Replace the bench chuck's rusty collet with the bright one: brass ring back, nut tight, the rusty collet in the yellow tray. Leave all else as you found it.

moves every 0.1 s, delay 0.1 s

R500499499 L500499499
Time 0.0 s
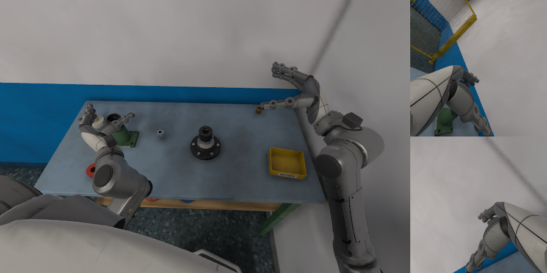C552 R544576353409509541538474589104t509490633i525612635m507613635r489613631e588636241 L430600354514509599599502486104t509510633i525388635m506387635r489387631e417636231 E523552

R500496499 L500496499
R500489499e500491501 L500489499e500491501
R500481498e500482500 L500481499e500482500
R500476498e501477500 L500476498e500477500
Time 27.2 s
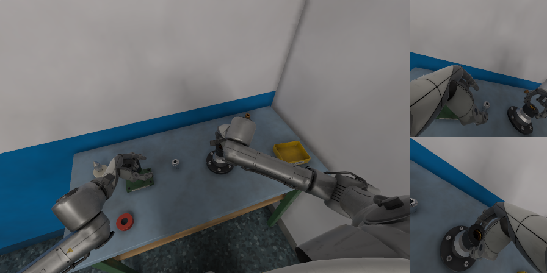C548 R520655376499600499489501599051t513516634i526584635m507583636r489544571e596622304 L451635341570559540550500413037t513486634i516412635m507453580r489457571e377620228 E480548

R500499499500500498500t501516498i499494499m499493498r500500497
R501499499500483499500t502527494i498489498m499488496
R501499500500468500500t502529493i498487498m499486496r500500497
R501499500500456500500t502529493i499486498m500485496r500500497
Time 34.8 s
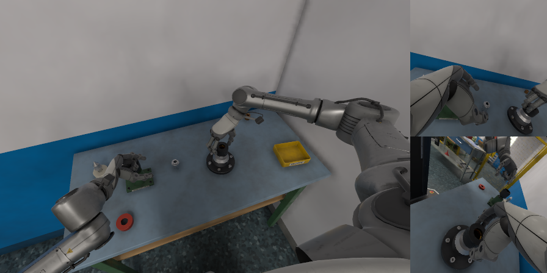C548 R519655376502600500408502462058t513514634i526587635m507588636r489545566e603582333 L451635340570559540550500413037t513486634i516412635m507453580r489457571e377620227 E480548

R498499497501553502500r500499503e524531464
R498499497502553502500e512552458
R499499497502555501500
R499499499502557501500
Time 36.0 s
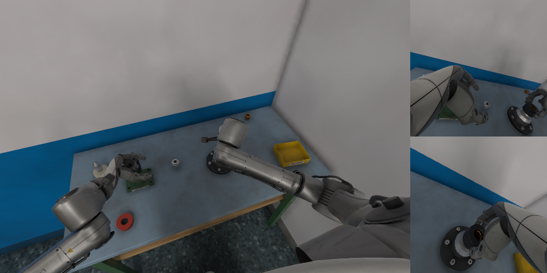C548 R519655376500600500505500600050t513517634i526582636m507583635r489543571e592625304 L452635341570559540550500413037t513486634i516412635m507453580r489457571e377620228 E480548

R501499499500462499500t502530493m500488497r500500497
R501499500500452500500t502530493i498486498m500487497r500500497e543459515
R500499500500446501500t502527494i498487498r500500497
R500499500499443501500t502525494i498488498m500488497r500501497
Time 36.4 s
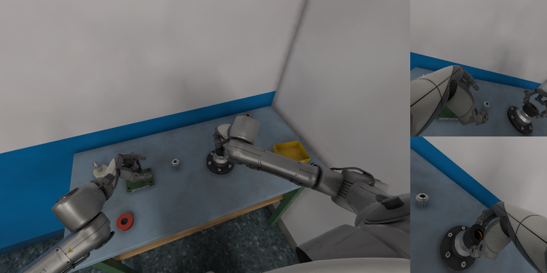C548 R519655376501600500457501590046t513519634i526581635m507581634r489543567e605614307 L451635341570559540550501413037t513486634i516412635m507453580r489457571e377620228 E480548

R501499499499443501500t502523496i499490499m500490498r500501497
R501499500499445501500t501520497i499492499m500492499r500501497
R501500500499447501500t501518497i499493499m500493499r500501497e490456537
R501500500499447500500t501516498
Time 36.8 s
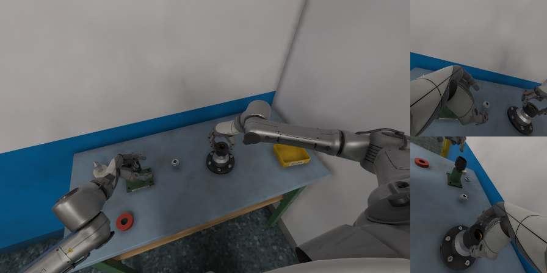C548 R519655376501600500405501531046t513518634i526581635m507581635r489545563e614589321 L451635341570559540550501413037t513486634i516412635m507453580r489457571e377620228 E480548

R501499500499444500500t501515498i499493499m500493499r500501499
R500499500499442500500t500514498m500493498r500501499
R500499500499441500500t500513498
R500499500499442500500t500513498
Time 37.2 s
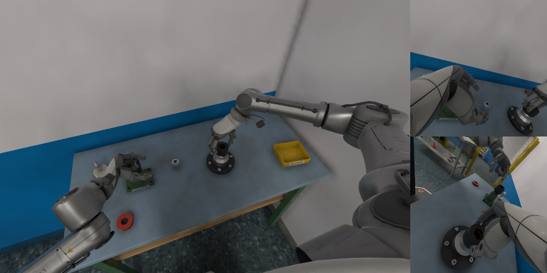C548 R519655376500600501411501455047t513519634i526582635m507582635r489546560e603583334 L451635341570559540550501413037t513486634i516412635m507453580r489457571e377620228 E480548

R500499499499442499500t500514498m500491498
R500499499499444498500t500515497i498490499
R500499499500449498500t501516497m500490498
R500499499500458498500t500508499i499495499m500495499e464494512
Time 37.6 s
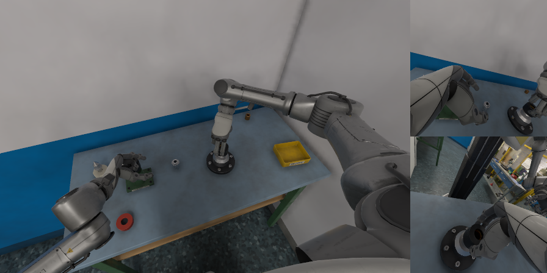C548 R520655376499600500472500404047t513519634i526582636m506582635r489546560e583583343 L452635340570559540550500413037t513486634i516412635m507453580r489457571e377620227 E480548

R500499499500469499500t500500501i501500500m501500500e473487512
Rt500499500i501501500m500501500
R500499499500503499500i500501500m500501500e496494503
R501500499500520499500i500501500m500501500e507498499
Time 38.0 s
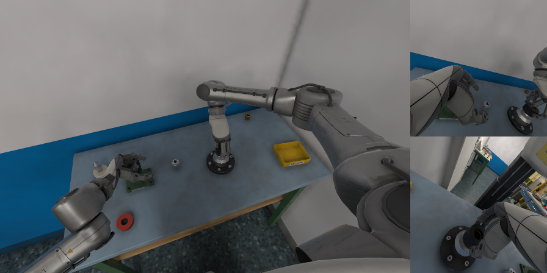C548 R519655376500600500515500401050t513518634i527584636m507584635r489546560e574579347 L452635340570559540550500413037t513486634i516412635m507453580r489457571e378620227 E480548

R501499499501535500500t500499500i500501500
R501499499501546501500t499496500i500504500m500504500
R501499499500553501500
R501499499500556501500m500502500r500499502
